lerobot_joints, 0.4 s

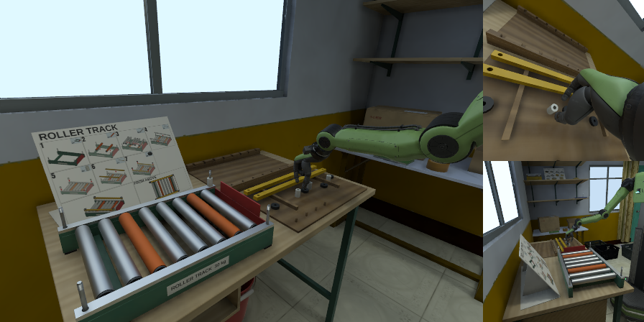R joints 30 19 51 -49 28, 623 -390 68, 0 0 -100, 84 -54 0, 18, tips 15 24 125, 15 70 126, 6 44 74, -10 40 66. Torso joints 843. Base. Camera 292 419 445, 56 -75 -34, -79 -61 4
{"j1.pos": 30.3, "j2.pos": 19.0, "j3.pos": 51.2, "j4.pos": -49.2, "j5.pos": 27.6, "grip.pos": 19, "thumb_x.pos": 14.8, "thumb_y.pos": 23.8, "thumb_z.pos": 124.6, "index_x.pos": 14.9, "index_y.pos": 69.8, "index_z.pos": 125.7, "middle_x.pos": 6.2, "middle_y.pos": 43.7, "middle_z.pos": 74.3, "ring_x.pos": -9.9, "ring_y.pos": 40.0, "ring_z.pos": 65.6, "t1.pos": 843.3, "forward.pos": 0.0, "left.pos": 0.0, "turn_left.pos": 0.0}

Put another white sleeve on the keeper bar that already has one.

{"j1.pos": 31.7, "j2.pos": 18.5, "j3.pos": 46.9, "j4.pos": -46.1, "j5.pos": 26.7, "grip.pos": 19, "thumb_x.pos": 14.9, "thumb_y.pos": 24.2, "thumb_z.pos": 124.6, "index_x.pos": 14.7, "index_y.pos": 69.3, "index_z.pos": 125.4, "middle_x.pos": 6.1, "middle_y.pos": 43.7, "middle_z.pos": 74.5, "ring_x.pos": -9.9, "ring_y.pos": 40.2, "ring_z.pos": 65.1, "t1.pos": 843.3, "forward.pos": -0.3, "left.pos": 0.0, "turn_left.pos": 0.0}
